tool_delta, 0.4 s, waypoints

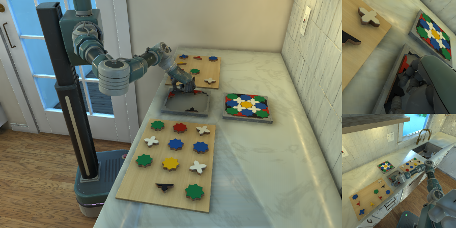R 52 600 1031, 0 100 0, 98 0 -18, 10, tips 18 30 106, 18 65 108, 6 44 73, -10 40 65, -22 40 58. Base. Camera 610, -1 57 82, 100 1 0

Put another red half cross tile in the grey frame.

R515500474499500501501t500499500i500500500m500500501r500500501l500500501 B500500500
